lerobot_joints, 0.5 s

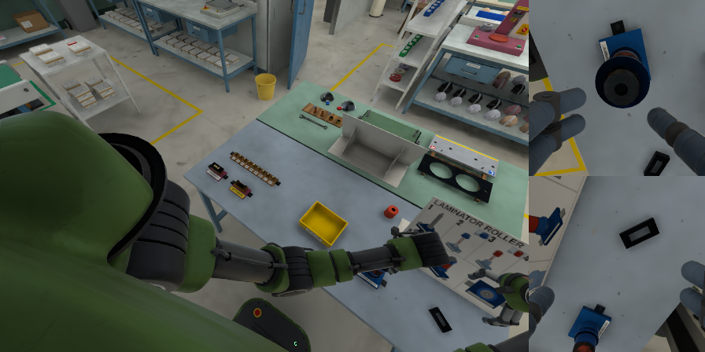R joints 34 16 94 35 -89 124, 536 -455 1081, 0 1 -100, -88 -48 0, 100, tips 0 -59 145, 12 58 146, -12 58 146. L joints -48 29 72 -14 -68 -156, 505 -216 1061, -7 4 -100, 90 -42 -8, 48, tips 0 33 145, 12 -32 147, -12 -32 147. Torso joints 832. Base. Camera 94 38 1829, 48 33 -81, 56 -83 0
{"right_j1.pos": 34.3, "right_j2.pos": 15.9, "right_j3.pos": 94.2, "right_j4.pos": 35.2, "right_j5.pos": -89.3, "right_j6.pos": 123.5, "right_grip.pos": 79, "right_thumb_x.pos": 0.0, "right_thumb_y.pos": -58.9, "right_thumb_z.pos": 145.5, "right_index_x.pos": 11.5, "right_index_y.pos": 57.7, "right_index_z.pos": 146.4, "right_middle_x.pos": -11.5, "right_middle_y.pos": 57.7, "right_middle_z.pos": 146.4, "left_j1.pos": -48.0, "left_j2.pos": 28.9, "left_j3.pos": 71.8, "left_j4.pos": -14.5, "left_j5.pos": -68.1, "left_j6.pos": -155.9, "left_grip.pos": 38, "left_thumb_x.pos": 0.0, "left_thumb_y.pos": 32.9, "left_thumb_z.pos": 145.4, "left_index_x.pos": 11.5, "left_index_y.pos": -32.2, "left_index_z.pos": 146.7, "left_middle_x.pos": -11.5, "left_middle_y.pos": -32.2, "left_middle_z.pos": 146.7, "t1.pos": 832.3, "forward.pos": 0.0, "left.pos": 0.0, "turn_left.pos": 0.0}

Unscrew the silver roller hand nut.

{"right_j1.pos": 34.4, "right_j2.pos": 15.9, "right_j3.pos": 94.2, "right_j4.pos": 35.2, "right_j5.pos": -89.3, "right_j6.pos": 123.5, "right_grip.pos": 79, "right_thumb_x.pos": 0.0, "right_thumb_y.pos": -59.5, "right_thumb_z.pos": 145.3, "right_index_x.pos": 11.5, "right_index_y.pos": 58.0, "right_index_z.pos": 146.4, "right_middle_x.pos": -11.5, "right_middle_y.pos": 58.0, "right_middle_z.pos": 146.4, "left_j1.pos": -46.0, "left_j2.pos": 28.7, "left_j3.pos": 66.3, "left_j4.pos": -7.6, "left_j5.pos": -61.1, "left_j6.pos": -167.2, "left_grip.pos": 20, "left_thumb_x.pos": 0.0, "left_thumb_y.pos": 20.7, "left_thumb_z.pos": 145.1, "left_index_x.pos": 11.5, "left_index_y.pos": -19.6, "left_index_z.pos": 146.2, "left_middle_x.pos": -11.5, "left_middle_y.pos": -19.2, "left_middle_z.pos": 146.2, "t1.pos": 832.3, "forward.pos": 0.0, "left.pos": 0.0, "turn_left.pos": 0.0}
